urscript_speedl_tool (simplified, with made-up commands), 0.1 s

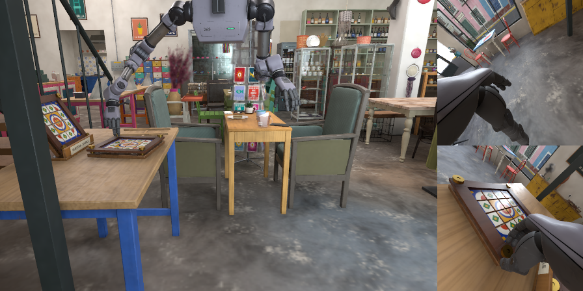R -538 325 1435, -1 100 0, 28 0 -96, 34, tips 15 22 125, 23 71 125, 5 71 125, -11 40 66, -27 37 59. L 293 179 1292, 0 100 0, -36 0 93, 96, tips 15 12 123, 26 -105 124, 5 -106 125, -16 -106 122, -40 -102 103. Base. Camera 1162, 0 27 96, 100 1 0

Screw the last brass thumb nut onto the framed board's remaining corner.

right: speedl(in_tool([-0.002, -0.009, 0.008, -0.04, -0.01, -1.55]), a=5)
right: rq_move(166)
right: set_thumb([0.000, 0.000, 0.000])
right: set_index([0.000, 0.000, 0.000])
right: set_middle([0.000, 0.000, 0.000])
right: set_ring([0.000, 0.000, 0.000])
right: set_little([0.000, 0.000, 0.000])
left: speedl(in_tool([0.000, 0.000, 0.000, 0.00, 0.00, 0.00]), a=5)
left: rq_move(0)
left: set_thumb([0.000, 0.000, 0.000])
left: set_index([0.000, 0.000, 0.000])
left: set_middle([0.000, 0.000, 0.000])
left: set_ring([0.000, 0.000, 0.000])
left: set_little([0.000, 0.000, 0.000])
set_base([0.000, 0.000, 0.00])
